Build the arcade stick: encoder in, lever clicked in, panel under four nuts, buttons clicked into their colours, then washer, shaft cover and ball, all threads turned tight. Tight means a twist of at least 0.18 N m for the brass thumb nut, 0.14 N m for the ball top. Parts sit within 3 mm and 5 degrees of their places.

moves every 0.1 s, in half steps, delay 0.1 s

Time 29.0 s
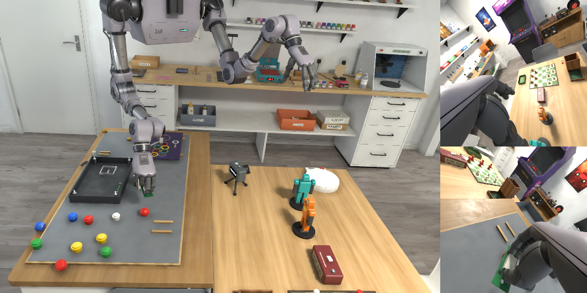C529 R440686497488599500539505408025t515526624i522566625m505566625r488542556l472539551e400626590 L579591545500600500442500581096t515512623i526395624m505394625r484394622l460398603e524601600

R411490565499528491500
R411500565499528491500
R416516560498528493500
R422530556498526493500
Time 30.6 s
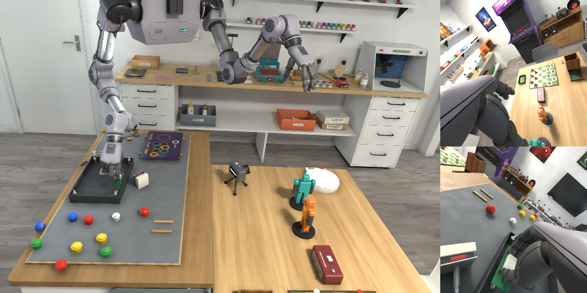C529 R408692520500600500504500400025t515526624i522566625m505566625r488542556l472539551e371617612 L579592545500600500442500581096t515512623i526395624m505394625r484394622l460398603e524601600

hold
hold
R498514499501500498500
R498530499
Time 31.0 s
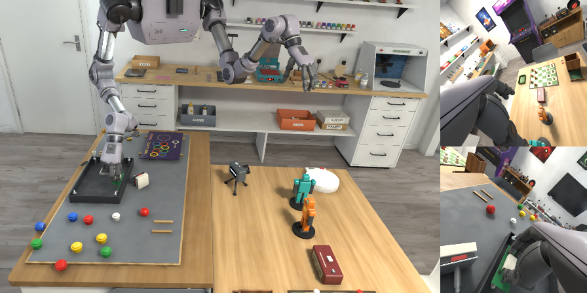C529 R408693520500600500504500400025t515526624i522566625m505566625r488542556l472539551e372617612 L579592545500600500442500581096t515512623i526395624m505394625r484394622l460398603e524601600

R496540499
R498540499501500498500
R498532499
R500524500
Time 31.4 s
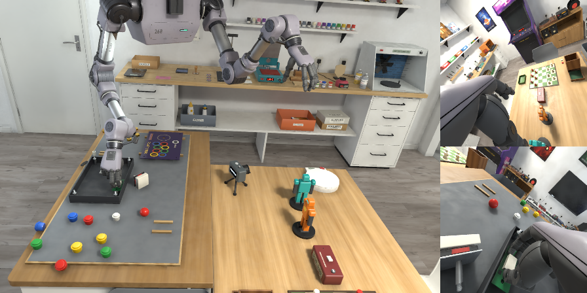C529 R408701520501600501504501400025t515526624i522566625m505566625r488542556l472539551e373618609 L579592545500600500442500581096t515512623i526395624m505394625r484394622l460398603e524601600

R500512500
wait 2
Rt501509498i500496499m500496498
Rt499500500i500499500m500499500
Rt500499500i500501500m500501500
R500502500
Rt500499500i500501500m500501500
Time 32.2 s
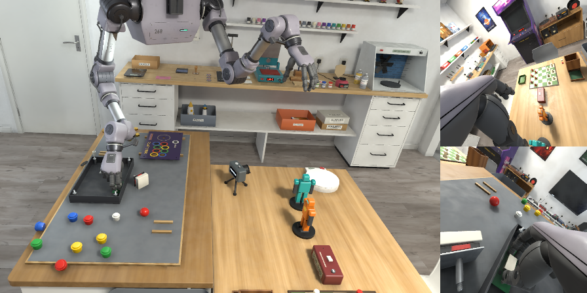C529 R408703519501600500504500400028t515524624i522567625m505567625r488542556l472539551e374618609 L579592545500600500442500581096t515512623i526395624m505394625r484394622l460398603e524601600

R498498499i500502500m500502500
R498486499t500496500i500505500m500505500
R501470498499498502500m500504500
R502450501499492502500t500498500r500499501l500500501
R501438504499486504500r500499505l500499504
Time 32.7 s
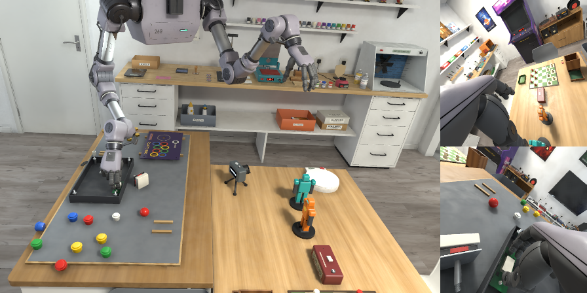C529 R408699519501600500504500400035t515521624i523571625m505571625r488542556l472539551e373618609 L579592545500600500442500581096t515512623i526395624m505394625r484394622l460398603e524601600

R499452508500476506500t500501500r500499505l500499504
R502476511499468508500r500499506l500499505
R502488511497464508500r500499505l500499505
R502490511496462507500
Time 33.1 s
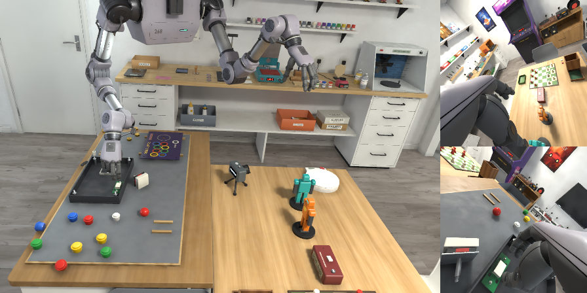C529 R408690521497600499521500402036t515521624i523572625m505572625r489540562l473538556e368615612 L579591545500600500442500581096t515512623i526395624m505394625r484394622l460398603e524601600

R502490511496464507500r500500502
R505490510496468507500
R503494505497478503500
hold
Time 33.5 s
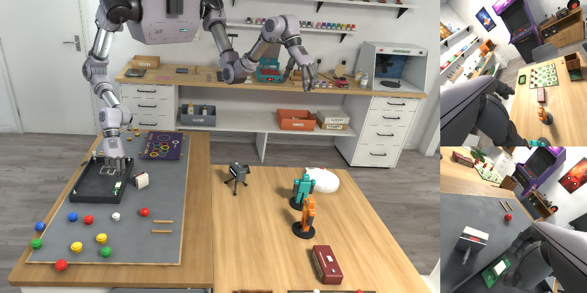C529 R409687523492599494548499412035t515521624i523572625m505572625r489540566l473537559e363612613 L579592545500600500442500581096t515512623i526395624m505394625r484394622l460398603e524601600

R500500500
hold
hold
hold
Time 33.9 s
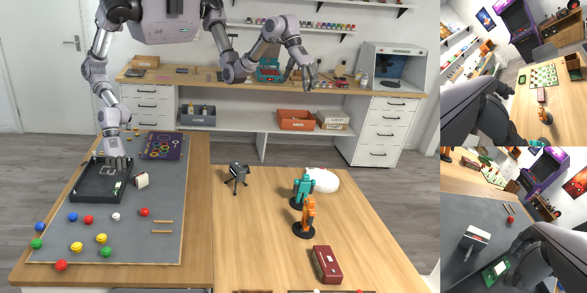C529 R409687523492599494550498413035t515521624i523572625m505572625r489540566l473537559e363612613 L579592545500600500442500581096t515512623i526395624m505394625r484394622l460398603e524601600

R503498503499486504500t500496500i500504500m500504500
R504496508496470505500t500493500i501507500m500507500
R503496509494464504500t500490500i501510500m500510500
R503498509492464504500t500489500i501510500m500511500
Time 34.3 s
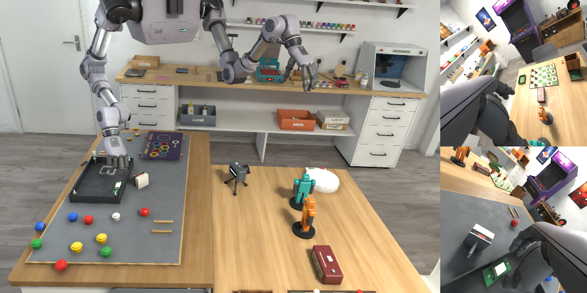C529 R409687524491599490562498421046t515517624i523578625m505577625r489540566l473537559e362611613 L579592545500600500442500581096t515512623i526395624m505394625r484394622l460398603e524601600

R508498509492464504500t500491500i501508500m500508500
R508500509492464504500
R506500506491464501500
R506500508491464501500m500501500
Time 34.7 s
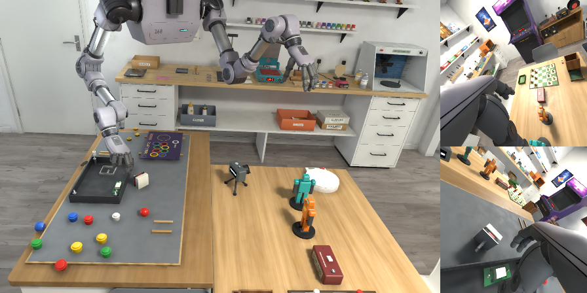C529 R411687526492598482581496441065t515506624i524587625m505587625r489540566l473537559e358610612 L579592545500600500442500581096t515512623i526395624m505394625r484394622l460398603e524601600

R508498509491464501500
R508498507489464501500
R509500505489464501500
R509500505490464499500
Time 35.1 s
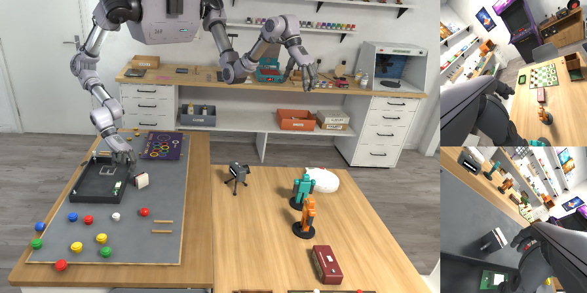C529 R413686527498596472595493468066t515506624i524587625m505587625r489540566l473537559e352607609 L579592545500600500442500581096t515512623i526395624m505394625r484394622l460398603e524601600

R511498506488464498500
R509498505487464500500
R511500506487464500500
R511500504486466497500
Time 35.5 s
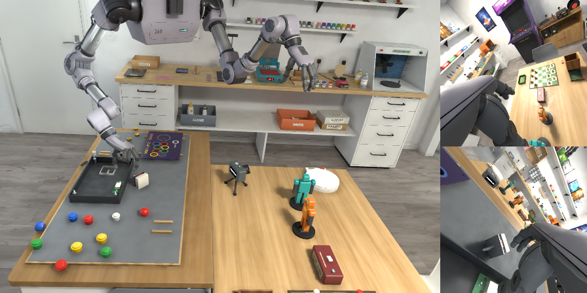C529 R415686528507593463599490495066t515506624i524587625m505587625r489540566l473537559e348605604 L579592545500600500442500581096t515512623i526395624m505394625r484394622l460398603e524601600

R511502504486466497500
R513502504486466497500
R514500503485466495500
R514500503483466494500
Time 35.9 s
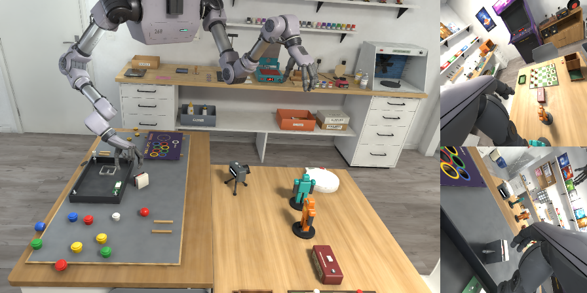C529 R419686529520588456597489522066t515506624i524587625m505587625r489540566l473537559e345604598 L579592545500600500442500581096t515512623i526395624m505394625r484394622l460398603e524601600

R514500503482466496500
R515502505482466496500
R516502503482468496500
R515502501481468494500
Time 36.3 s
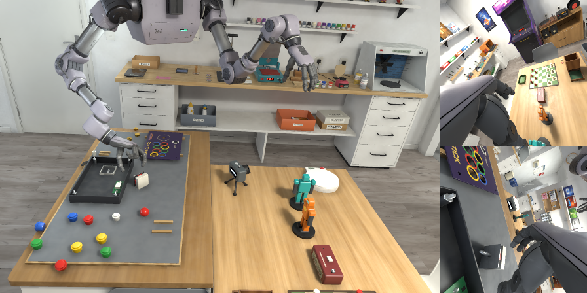C529 R423686529534581451588491546066t515506624i524587625m505587625r489540566l473537559e344604593 L579592545500600500442500581096t515512623i526395624m505394625r484394622l460398603e524601600

R516504501481468494500
R516504501481470494500
R518506504479470493500
R515506501479472495500
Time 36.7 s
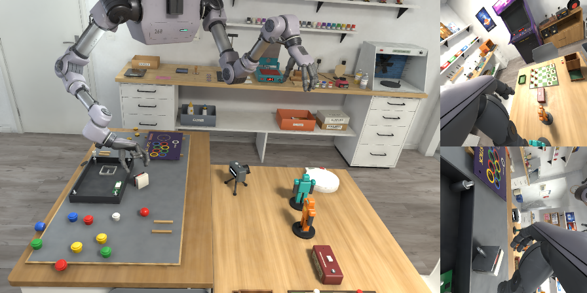C529 R426687530548572450576494564066t515506624i524587625m505587625r489540566l473537559e345605590 L579592545500600500442500581096t515512623i526395624m505394625r484394622l460398603e524601600

R513504500484478497500
R509502499489484496500
R504502499
R500502500498496499500
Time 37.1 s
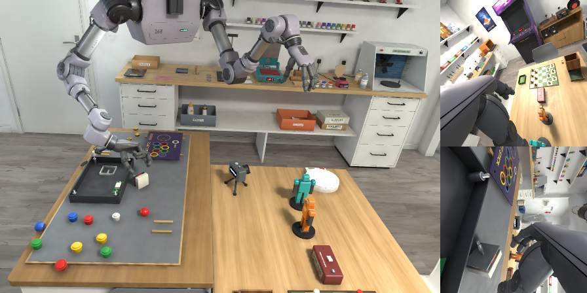C529 R429687530558564450566500575066t515506624i524587625m505587625r489540566l473537559e348607588 L579592545500600500442500581096t515512623i526395624m505394625r484394622l460398603e524601600

hold
hold
hold
R496516501
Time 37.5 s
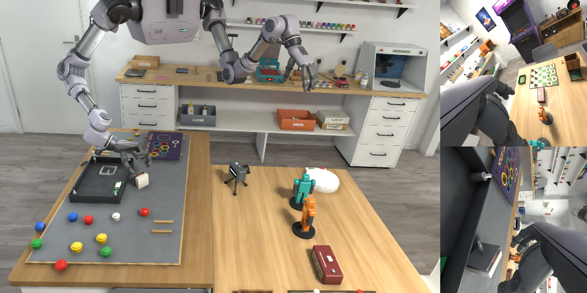C529 R429687530558564450565500576066t515506624i524587625m505587625r489540566l473537559e348608588 L579592545500600500442500581096t515512623i526395624m505394625r484394622l460398603e524601600

R491534503
R491546503500498500500
R493552502
R496546501
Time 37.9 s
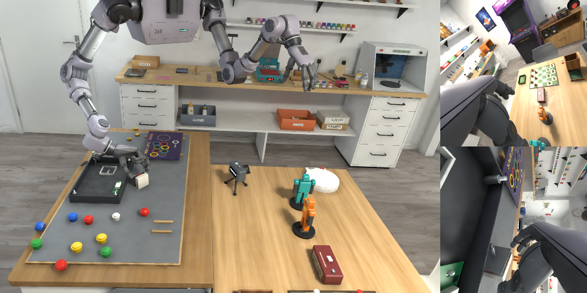C529 R427695530559564451565500576066t515506624i524587625m505587625r489540566l473537559e351610587 L579592545500600500442500581096t515512623i526395624m505394625r484394622l460398603e524601600

R499534502
R500518500
hold
hold
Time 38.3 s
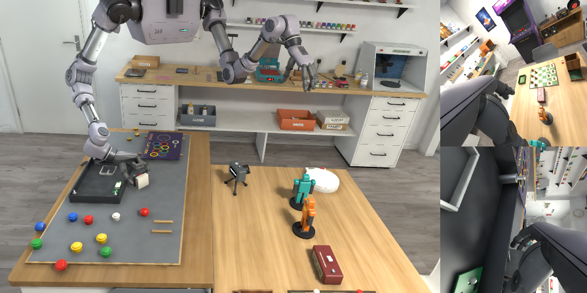C529 R427701530559564451565500576066t515506624i524587625m505587625r489540566l473537559e356613586 L579591545500600500442500581096t515512623i526395624m505394625r484394622l460398603e524601600

hold
Rt500502500i500498500m500498500
Rt500505500i500495500m500495500
Rt500505500m500495500
Rt500505500i500495500m500495500
Rt500504500i500495500m500495500
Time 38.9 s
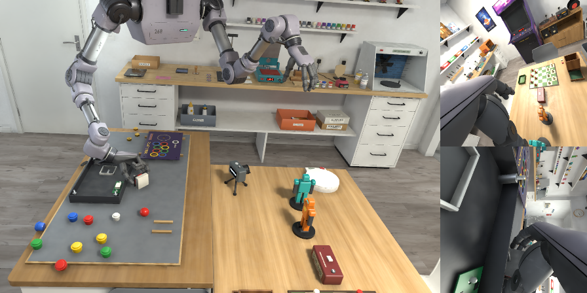C529 R427701530558564451565500576057t515510624i524583625m505583625r489540566l473537559e356613586 L579592545500600500442500581096t515512623i526395624m505394625r484394622l460398603e524601600

Rt500504500i500495500m500495500
Rt500504500i500495500m500499500
Rt501500500i500499500
Rt501513499i500495500m500494499r500500499l500500499
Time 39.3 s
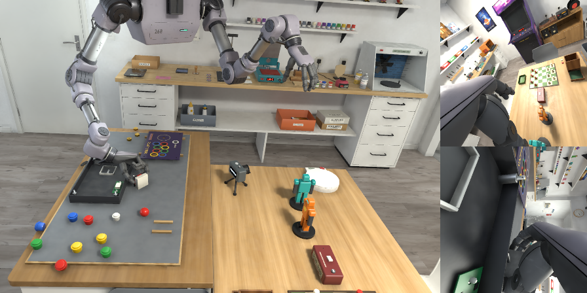C529 R427701530558564451564500576051t515513624i523578625m505579625r489540566l473537559e356613586 L579592545500600500442500581096t515512623i526395624m505394625r484394622l460398603e524601600

Rt502526495i499488498m500487497r500500497l500500497
R500496500t502534491i499483496m500484495
R500478500i499483496m500484495r500500497l500500498
R497456501502500501500t502534491i498481496m500482495r500500497l500500498
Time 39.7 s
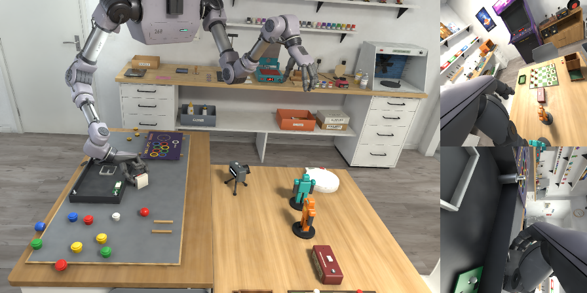C529 R427700530558564451565500576046t515517624i523578625m505578625r489540563l473537557e355612587 L579592545500600500442500581096t515512623i526395624m505394625r484394622l460398603e524601600

R488440504511506506500t503533491l500500498
R478432508522510510500r500500497l500500498
R475438511530514512500
R475454511531514515500r500501497l500501498
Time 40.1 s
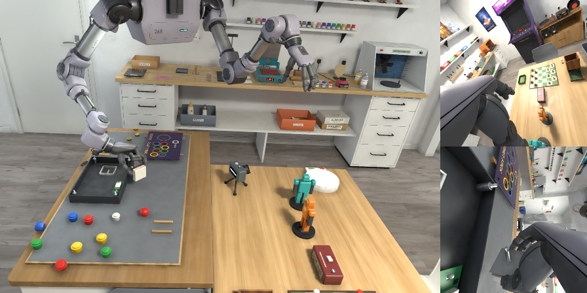C529 R424689531554571454568496574046t514517624i523578625m505578625r489540560l473537554e346606587 L579592545500600500442500581096t515512623i526395624m505394625r484394622l460398603e524601600

R477470513531514515500
R473482510531514515500
R473490510531514515500r500501499l500501499
R473492510531514515500
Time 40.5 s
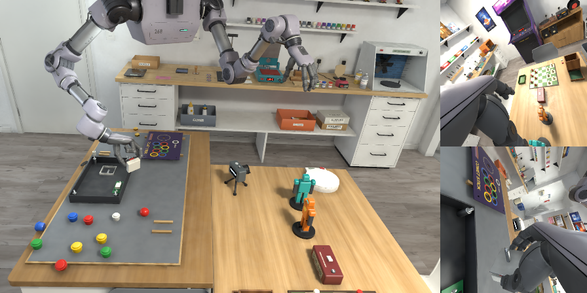C529 R417682535539587470577488563046t514517624i523578625m505578625r488541557l473538552e337597582 L579592545500600500442500581096t515512623i526395624m505394625r484394622l460398603e524601600

R473494510531514515500
R473496510531516515500r500501499l500501499
R473498510531516515500
R473498510531514515500
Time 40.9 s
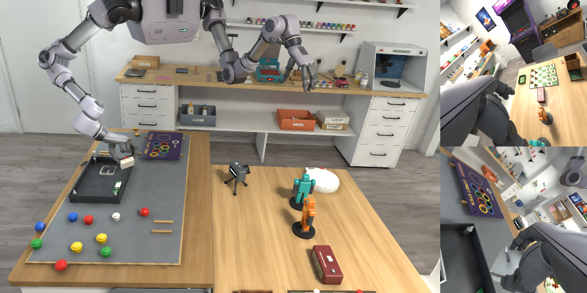C529 R411682538526596488585484550046t514517624i523578625m505578625r488542556l472540551e335594578 L579592545500600500442500581096t515512623i526395624m505394625r484394622l460398603e524601600

R474500508531514515500
R474500508531514515500
R474502508532514513500
R472504509531514515500
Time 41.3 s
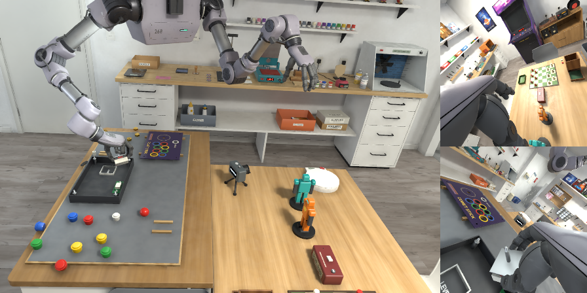C529 R406682540516599506591483539046t514517624i523578625m505578625r488543556l472540551e334593575 L579592545500600500442500581096t515512623i526395624m505394625r484394622l460398603e524601600

R472504509533514515500
R472506509533514515500
R474508508531514515500
R474510508531514515500
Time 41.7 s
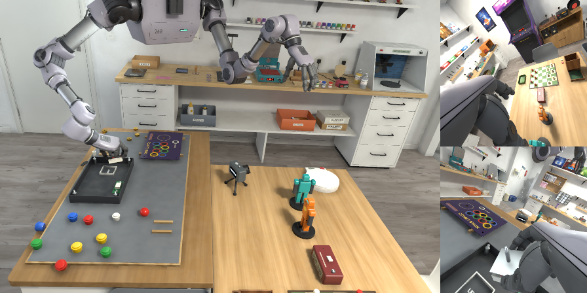C529 R399683543507596528596486525046t514517624i523578625m505578625r488543556l472540551e335593572 L579592545500600500442500581096t515512623i526395624m505394625r484394622l460398603e524601600

R472516509531514515500
R472524509531514515500
R473530510530514517500
R474532508528514516500
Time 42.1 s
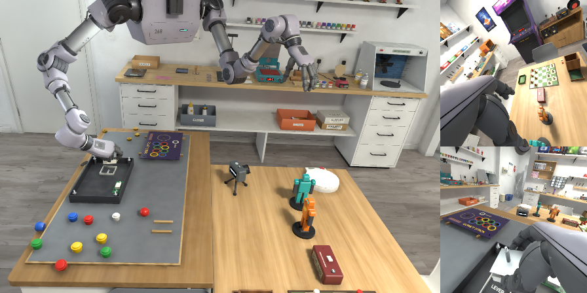C529 R392687546500585552599494510046t514517624i523578625m505578625r488543556l472540551e341599572 L579592545500600500442500581096t515512623i526395624m505394625r484394622l460398603e524601600

R481536506520510511500
R491536503511504506500
R497526501
hold
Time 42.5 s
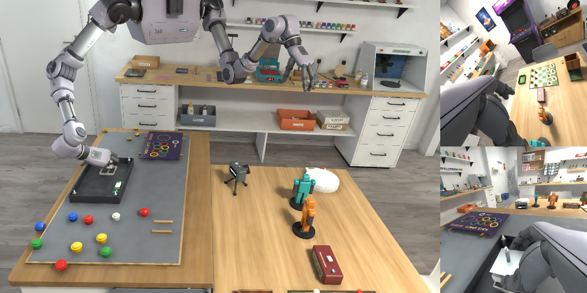C529 R389694548498578563600500503046t514517624i523578625m505578625r488543556l472540551e346605571 L579592545500600500442500581096t515512623i526395624m505394625r484394622l460398603e524601600

hold
hold
Rt505534491
hold
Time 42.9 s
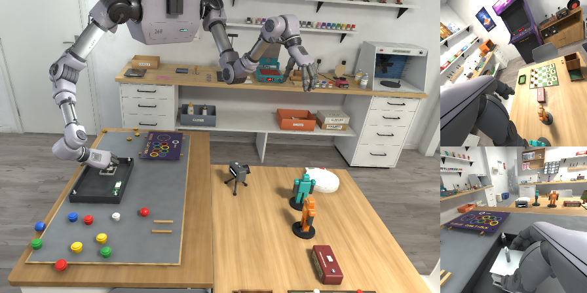C529 R389695548497578563600500504046t514517624i523578625m505578625r488543556l472540551e348606571 L579592545500600500442500581096t515512623i526395624m505394625r484394622l460398603e524601600

R500500500
R502504501497502503500
R504506501493502508500
R504506501492502510500
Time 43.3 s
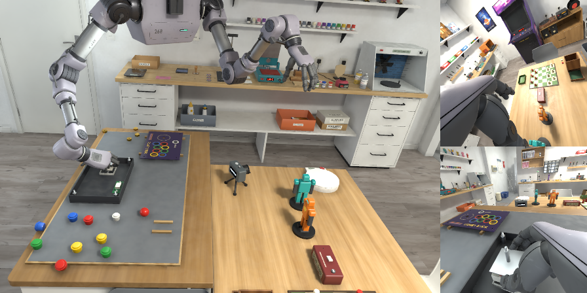C529 R389696548496579561600502503046t515516624i523578625m505577625r488543556l472540551e348606572 L579592545500600500442500581096t515512623i526395624m505394625r484394622l460398603e524601600

R504506499492502510500
R503508499496502507500
R502510501
R503508503
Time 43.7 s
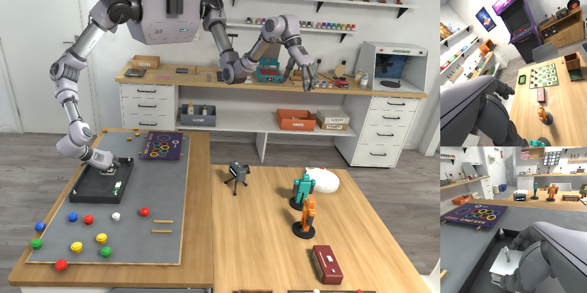C529 R389697548492581558600508501046t515516624i523578625m505577625r488543556l472540551e347606574 L579592545500600500442500581096t515512623i526395624m505394625r484394622l460398603e524601600

R504504506
R501502503504500495500
R499506497510500491500
R496510494513500487500
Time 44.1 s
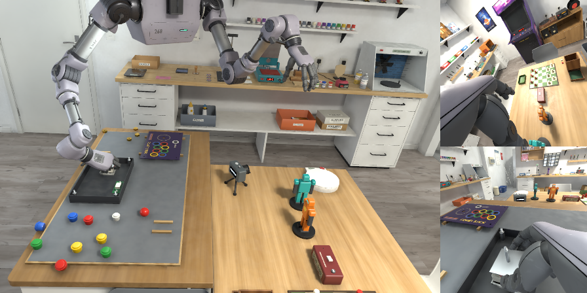C529 R390699548494580560600506502046t515516624i523577625m505577625r488543556l472540551e349607574 L579592545500600500442500581096t515512623i526395624m505394625r484394622l460398603e524601600

R494512494515500486500
R497508497510500489500
hold
R500500500
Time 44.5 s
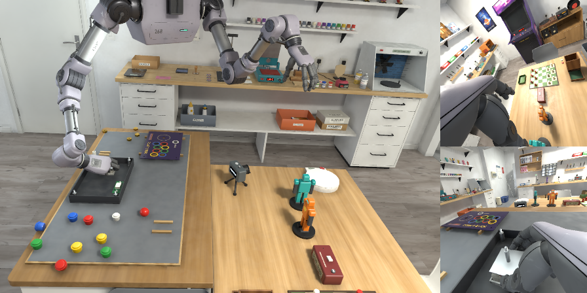C529 R389700548501575566600497502046t515516624i523577625m505577625r488543556l472540551e355610569 L579592545500600500442500581096t515512623i526395624m505394625r484394622l460398603e524601600

hold
Rt502526494i499486498m500487497
Rt501509499i500495500m500495499
R500500500501502503500t500499500i500501500m500501500
hold
R500500500500500500500i500501500
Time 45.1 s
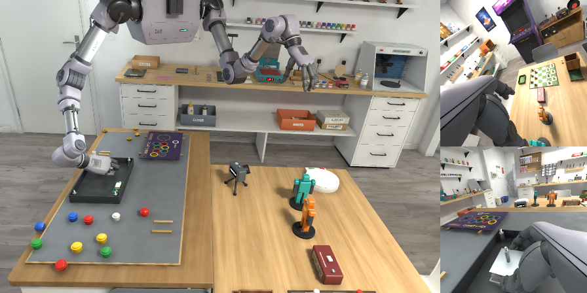C529 R389700547501575567600498501050t515514624i523579625m505579625r488543556l472540551e355610569 L579592545500600500442500581096t515512623i526395624m505394625r484394622l460398603e524601600

Rt501500500m500501500
R500498500t500498500i500503500m500503500
R500484500t500493500i501506500m500507500r500499503l500499502
R499470502t500492500i501507500r500498506l501498505
R497466501494498500500i500503500m500503500r500497506l501498506
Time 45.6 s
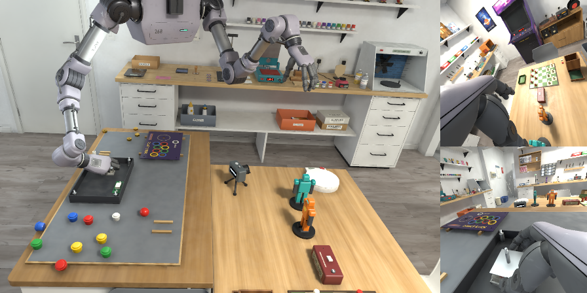C529 R389698547501575566600498501060t515509625i524584625m505584625r488542557l472539552e352608570 L579592545500600500442500581096t515512623i526395624m505394625r484394622l460398603e524601600

R499468502486494497500t500499500r500499506l500499505
R499480504480492497500t500502500r500500504l500500503
R498492506476492496500r500500503l500500502
R500498506478492497500
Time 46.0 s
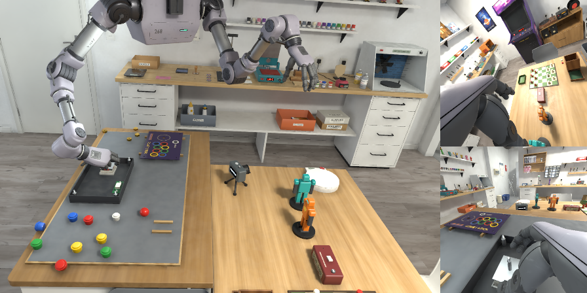C529 R389693548499581559600497505064t515506625i524586625m505586625r489540564l473538558e345603572 L579592545500600500442500581096t515512623i526395624m505394625r484394622l460398603e524601600

R501498504484494497500t500501500r500500501
hold
hold
R500500500500500500500
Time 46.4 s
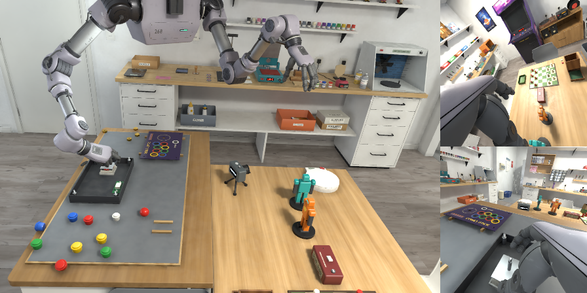C529 R389693548499587549599496510063t515508625i524586625m505586625r489540566l473538559e341600574 L579592545500600500442500581096t515512623i526395624m505394625r484394622l460398603e524601600

hold
Rt500501500i500498500m500498500
Rt500505500i500495500m500495500
Rt500508500i499492500m500492500
R497500501494498500500t500510500i499490500m500490500
